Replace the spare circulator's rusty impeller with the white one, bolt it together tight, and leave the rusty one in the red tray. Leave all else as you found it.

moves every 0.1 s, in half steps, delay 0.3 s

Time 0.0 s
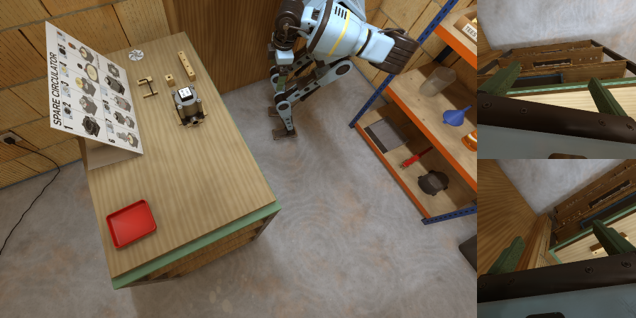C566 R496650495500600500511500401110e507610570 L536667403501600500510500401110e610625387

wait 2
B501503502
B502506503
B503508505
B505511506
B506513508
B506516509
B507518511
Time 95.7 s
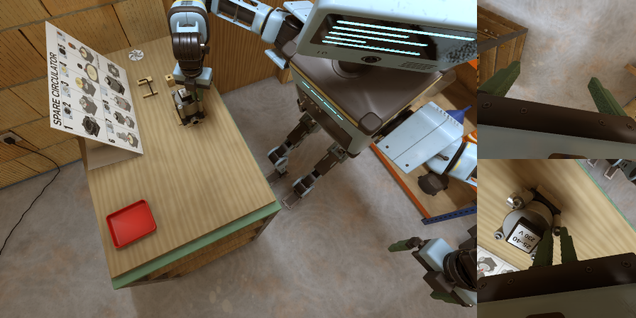C566 R468677384500600500598500482013e471633461 L605657249501600500559500419110e677615272

hold
hold
hold
R498482501502544501500e502486501
R498468501502590501500e502480499
R498470501500608500500e503482497
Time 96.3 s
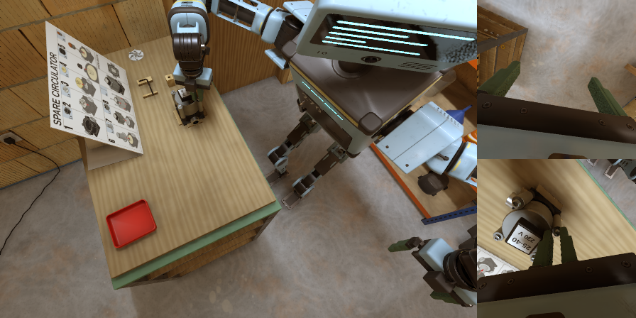C566 R468677384500600500598500481012e471633461 L605657249501600500559500419110e677615272

R495480503500610500500e504486501
R491488503500612500500e503490503
R488492505500610500500e503492503
R484494504500610500500e503492503
R482496505500610500500e503494503
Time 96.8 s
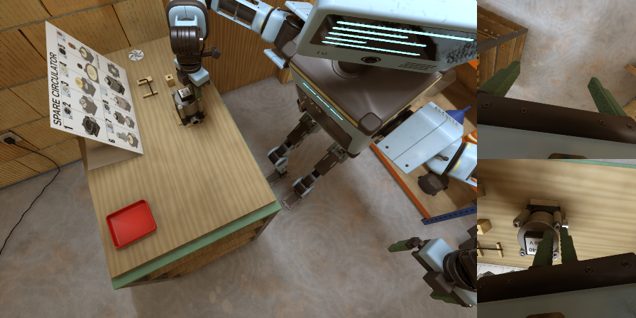C566 R467671385500600500552500415012e472629461 L604657249501600500559500419110e677615272

R481494507501610498500e503494503
R479494508500610500500
R476496510502610501500
R474498509500608500500
R472498508500608500500e503494503
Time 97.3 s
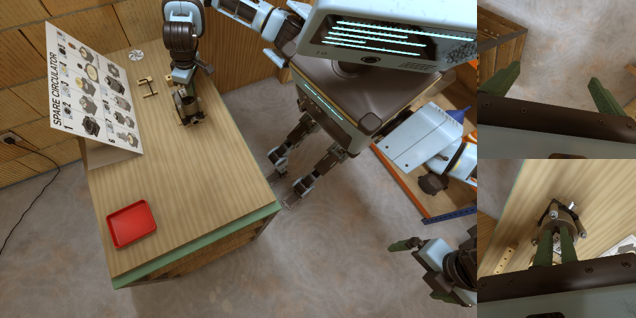C566 R462670386501600500454500411012e473627462 L604657249501600500559500419110e677615272

R472498510500610500500e504490501
R474498509500610500500e503494503
R476500510500610500500e502496501
R477500508502610501500e501498502
R477500508502610501500e501494498
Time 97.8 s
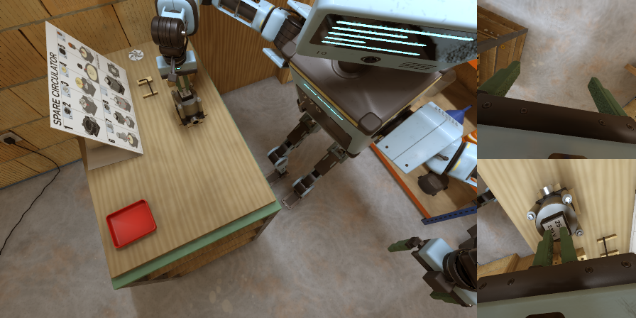C566 R455669389500600499400500493012e474626463 L604657249501600500559500419110e677615272

R479500506500608500500
R481502507500608500500
R481504507502610501500
R483504507502610501500e502494501
R484504506500610500500e502490499
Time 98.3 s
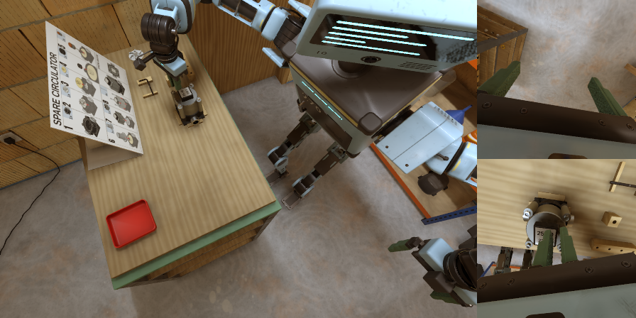C566 R449669391500600499441501581012e474626464 L605657248501600500559500419110e677615272

R486506504500610500500
R491508503500610500500
R495508503500610500500
R498510501502610501500e502494501
R500510500502602501500e502494501
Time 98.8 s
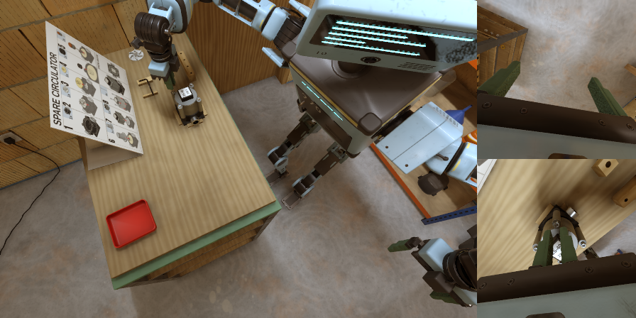C566 R445671392500600500548500588012e474625464 L605657249501600500559500419110e677615272

R500504500500564500500e502494501
hold
hold
R500500500500500500500
hold
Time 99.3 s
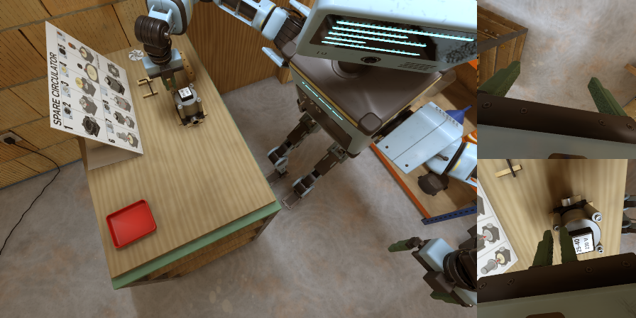C566 R444672393500600500593500536012e475624464 L605657249501600500559500419110e677615272

hold
R501512498
R502524499501500498500
R502526499
R501520498
R500514500
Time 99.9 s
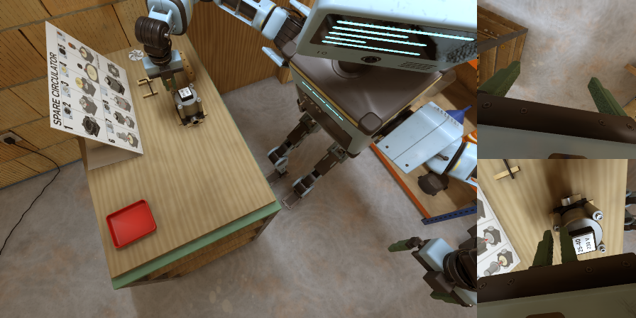C566 R444675392500600500593500536012e474625464 L604657249501600500559500419110e677615272

R502508501500492500487
R502504501500452500500
R500500500498410499500
R498500499498390499500
R498500499500386500500e500500500
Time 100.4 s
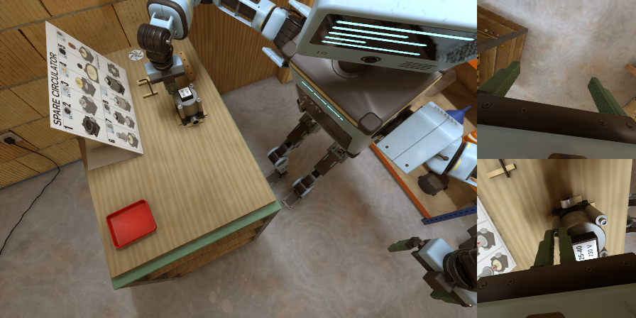C566 R445678392500600500587500550009e474626464 L605657249501600500559500419110e677615272

R498500499499384502500
R499500498498384501500
R499500498498386499500
R499500498500394500500e500500500
R499500498500432500500
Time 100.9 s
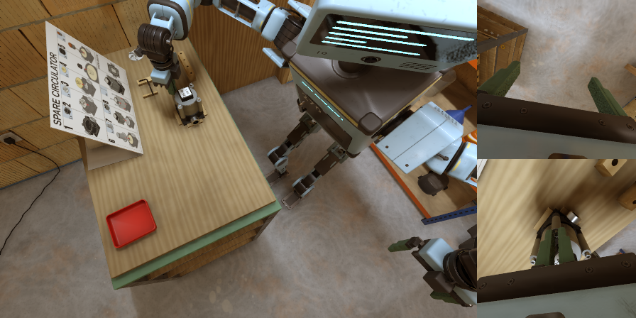C566 R445678392500600500500500600007e474628464 L605657249501600500559500419110e677615272

hold
hold
hold
R498500499498454501500
R500500500498410501500
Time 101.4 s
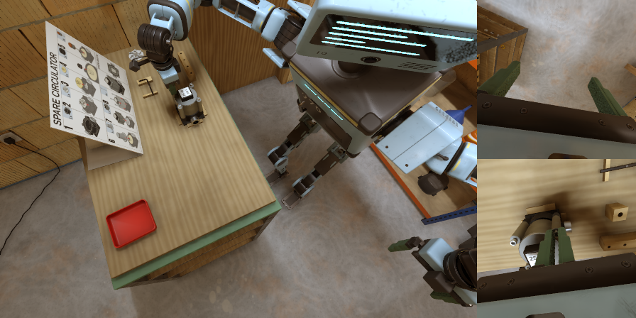C566 R445678392500600501451499587007e473628464 L605657249501600500559500419110e677615272

R500500500498392499500e501500502
R498500499500390500500
R498500499500390500500
R498500499498390499500
R498500499498390499500e499506502
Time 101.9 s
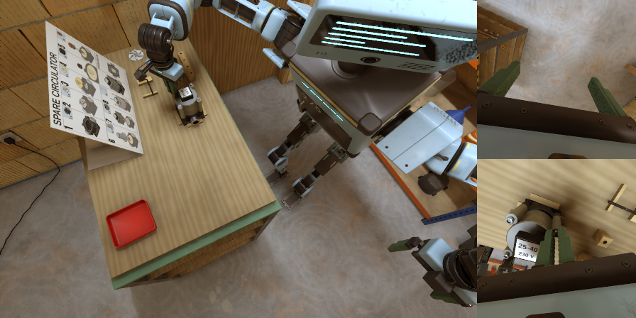C566 R445678392500600500405500532007e473629464 L605657249501600500559500419110e677615272

R498500499498390499500
R498500499500390500500e500500500
R498500499499390502500
R498500499499390502500
R498500499500390500500e500500500
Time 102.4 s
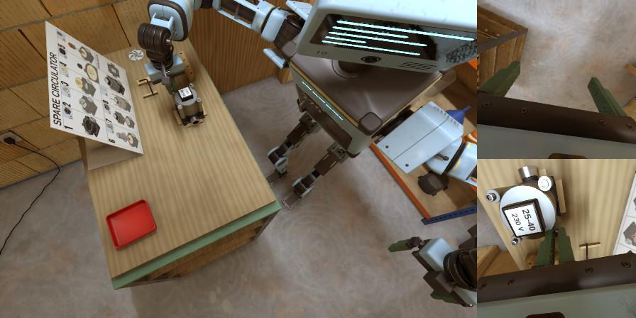C566 R445678392500600500423500436007e473630464 L605657249501600500559500419110e677615272

R498500499500390500500
R498500499498390499500
R498500499498390499500
R498500499500390500500e500500500
R498500499500390500500
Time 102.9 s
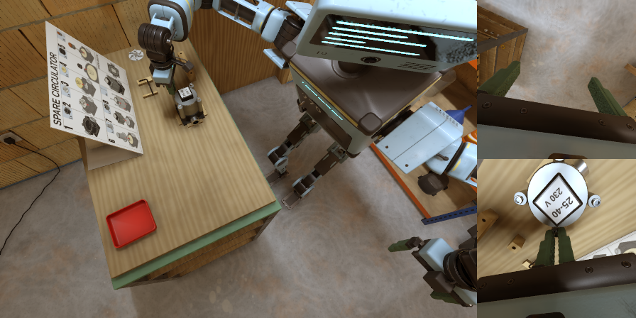C566 R445678392500600500525500403007e473632464 L605657249501600500559500419110e677615272

R499500498500404500510
R497500497499484502506
R495500496499568502500e499494496
R496500501500610500500
R498500501500618500500
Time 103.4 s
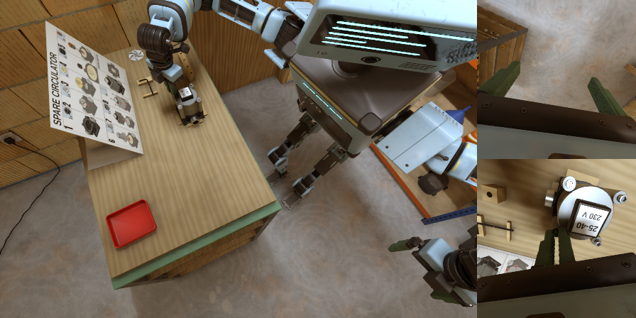C566 R444678392500600500578500437013e472632464 L605657249501600500559500419110e677615272

R499502504500618500500e503492503
R499500504500618500500
R501498504500618500500
R503500505500618500500
R503502505500618500500e503498505
